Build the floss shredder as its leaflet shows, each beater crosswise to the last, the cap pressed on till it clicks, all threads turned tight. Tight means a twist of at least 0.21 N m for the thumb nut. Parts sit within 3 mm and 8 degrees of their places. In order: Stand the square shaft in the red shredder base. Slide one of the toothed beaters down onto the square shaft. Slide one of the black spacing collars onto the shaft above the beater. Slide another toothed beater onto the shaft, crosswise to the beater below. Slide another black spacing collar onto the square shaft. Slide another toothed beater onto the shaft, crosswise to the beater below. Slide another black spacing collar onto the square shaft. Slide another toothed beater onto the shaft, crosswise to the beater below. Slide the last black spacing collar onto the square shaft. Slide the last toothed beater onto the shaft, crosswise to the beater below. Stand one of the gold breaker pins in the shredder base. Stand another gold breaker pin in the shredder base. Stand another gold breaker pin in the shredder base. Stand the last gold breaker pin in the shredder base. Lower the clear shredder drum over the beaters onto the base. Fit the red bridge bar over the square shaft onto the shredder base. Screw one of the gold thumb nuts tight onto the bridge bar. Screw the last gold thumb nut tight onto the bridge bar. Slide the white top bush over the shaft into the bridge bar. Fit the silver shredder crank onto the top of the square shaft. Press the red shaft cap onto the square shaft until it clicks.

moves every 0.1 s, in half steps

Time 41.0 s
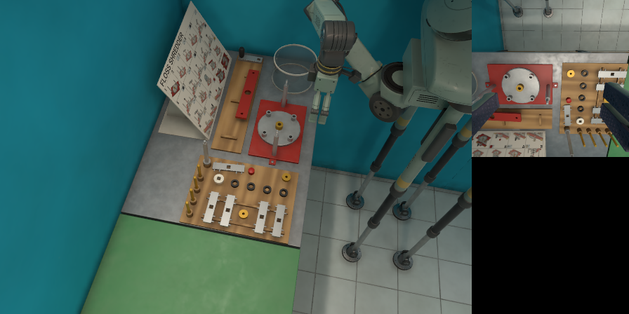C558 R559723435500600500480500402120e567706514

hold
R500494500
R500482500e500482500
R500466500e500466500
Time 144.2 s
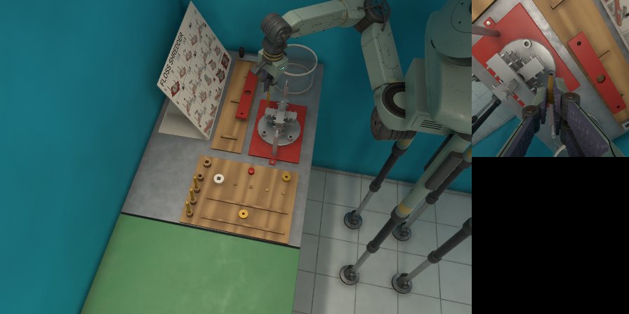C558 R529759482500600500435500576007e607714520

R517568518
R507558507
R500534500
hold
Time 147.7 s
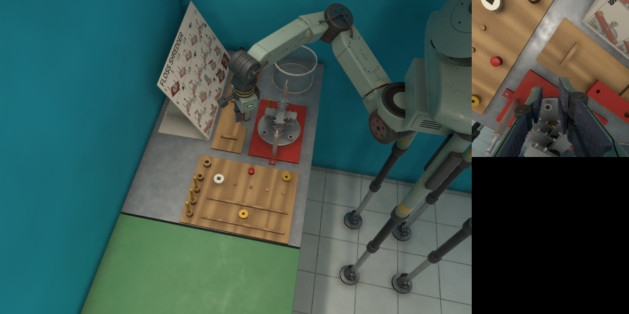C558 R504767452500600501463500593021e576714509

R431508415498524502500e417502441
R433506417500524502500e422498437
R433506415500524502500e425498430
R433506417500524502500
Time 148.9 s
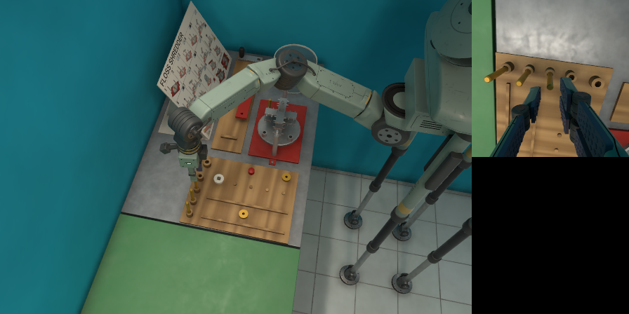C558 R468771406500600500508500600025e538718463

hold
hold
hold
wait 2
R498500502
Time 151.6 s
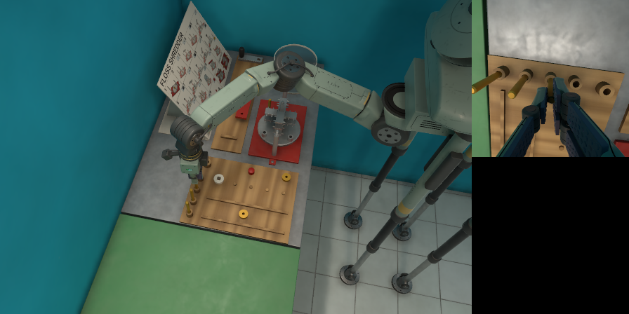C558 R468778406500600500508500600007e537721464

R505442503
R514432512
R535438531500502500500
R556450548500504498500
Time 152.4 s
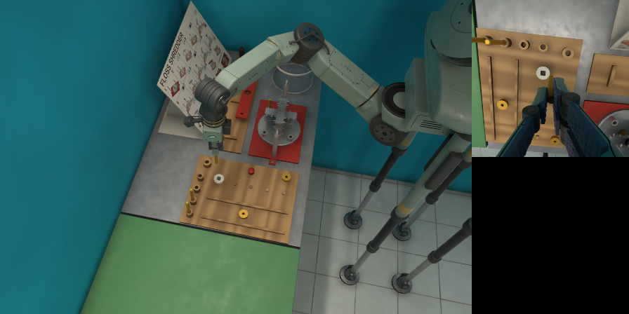C558 R487758422499600500511501599007e552710484

R583466573502504498500
R583464571
R583464571500504498500
R583464571
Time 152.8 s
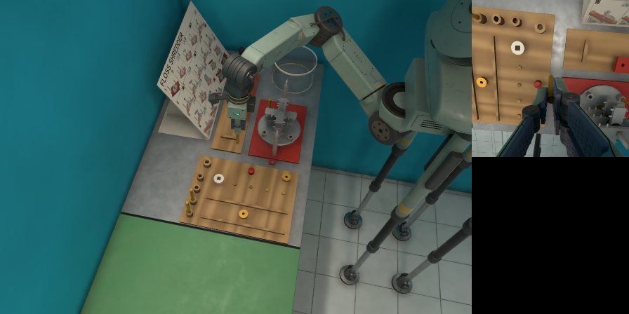C558 R504750436499600500513500599007e567707499

R583464573500504498500
R583464573500504498500
R583464573
R583466571500504498500
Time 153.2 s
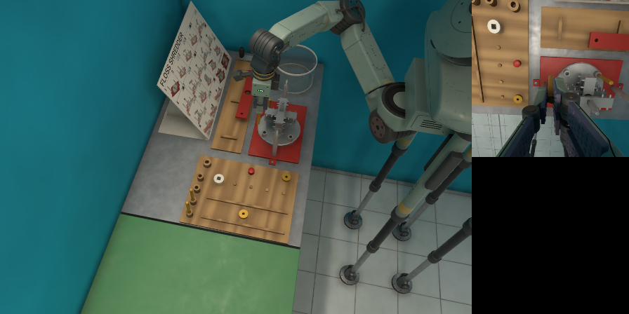C558 R521743451499600500516500599007e586706510

R583464573
R581466571502504498500e595498527
R574472564e588502522
R564486553500502498500e573512518
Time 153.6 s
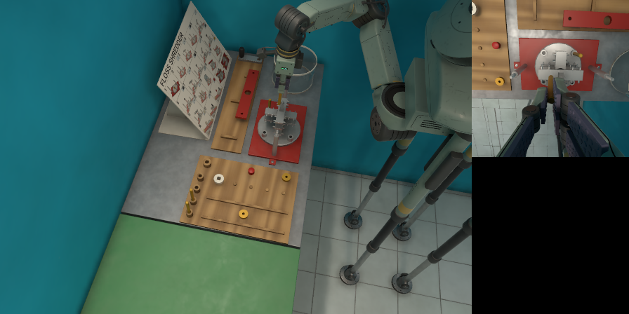C558 R537736465499600500518500598007e605706516

R553518545500502498500
R544552540
R539578535500502498500e560544522
R537594533e569542518
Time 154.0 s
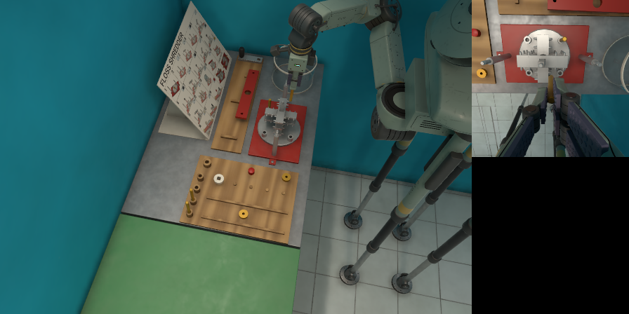C558 R547745473500600500519500598007e618714521

R533596530e574520505
R526590523e561516501
R516578514500502500500e535524505
R507562505
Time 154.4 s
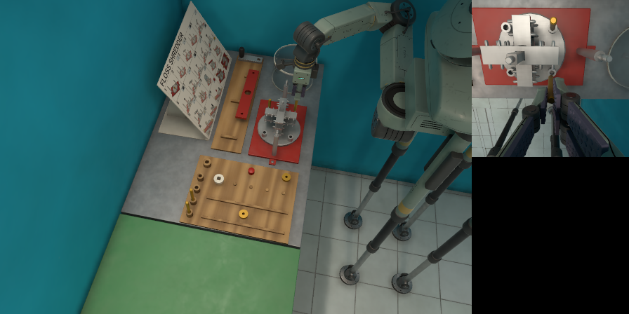C558 R553764478500600500520500598007e630719522

R502536502
hold
hold
hold
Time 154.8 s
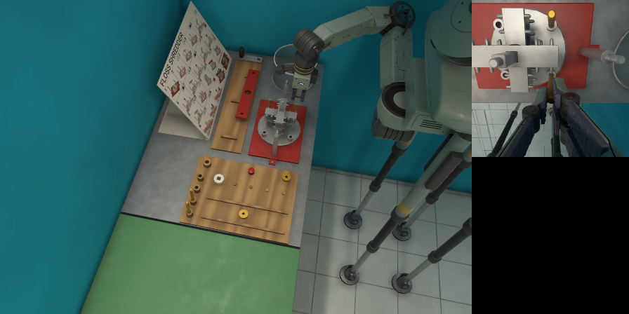C558 R553768478500600500521500598007e630721523

R498508500
R498516500
R500520500
R500518500
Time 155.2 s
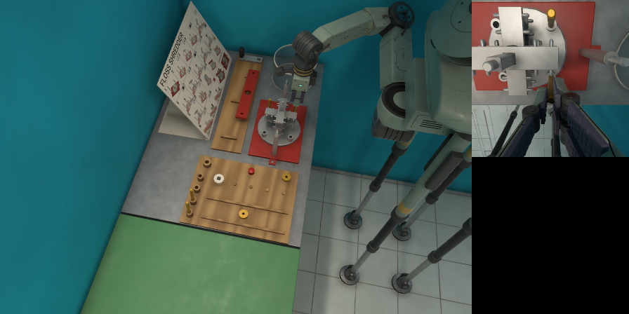C558 R553771478500600500521500598007e630722523

R500520500
R500522500
R500518500
R500512500
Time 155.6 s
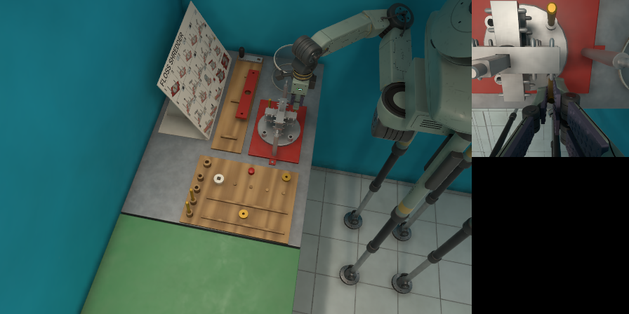C558 R553775478500600500521500598007e630724524

hold
hold
hold
R500500500500500500510
R500500500500500500508
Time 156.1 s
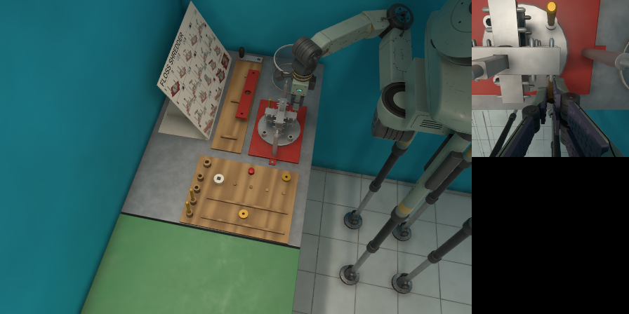C558 R553776478500600500521500598007e630725524

hold
hold
R500482500
R498450498
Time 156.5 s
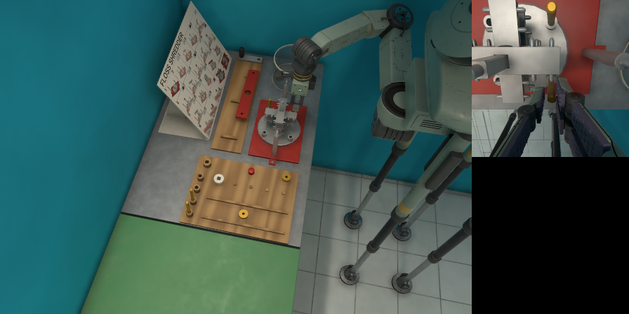C558 R553775478500600500521500598015e630724524

R490424489
R476414475
R458422462
R444434450
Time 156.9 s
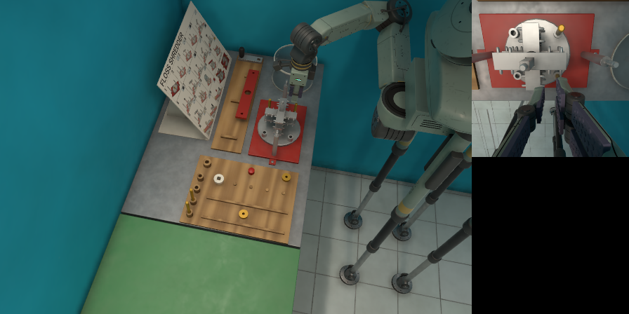C558 R548759474500600500521500598015e624714521

R436458439500500498503
R429482429500500500503e397466475
R425504426e392488477
R420516425e380514479
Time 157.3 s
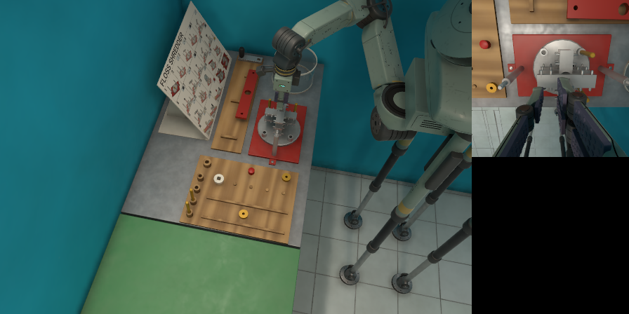C558 R534754460501600500520500598018e603707516

R421520427e379526475
R423522426e392516465
R422520424e402502454
R422520424500500502503
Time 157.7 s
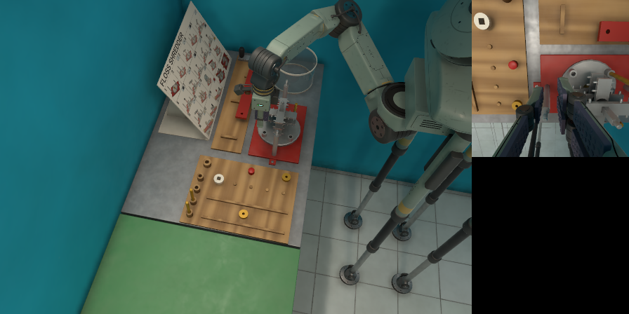C558 R518757445501600500520500598018e580710509

R420520425
R423520426
R423520426
R423522426
